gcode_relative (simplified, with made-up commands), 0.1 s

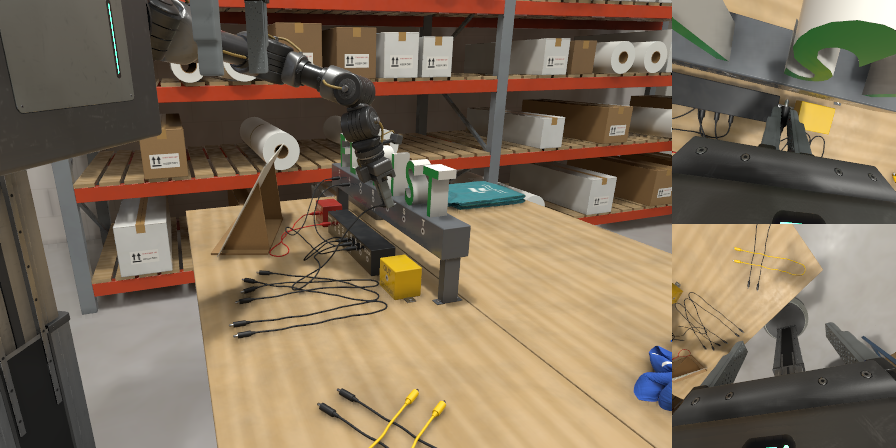R 380 -76 534, 0 0 -100, 0 -100 0, 110. L 473 596 203, 31 18 -93, 51 -86 0, 10. Base. Camera 580 -557 530, -19 93 -32, 98 20 -1

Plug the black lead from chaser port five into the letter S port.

T2 G91 G1 X3.5 Y-1.2 Z-8.1 A0.0 B0.0 C0.0 S0.0
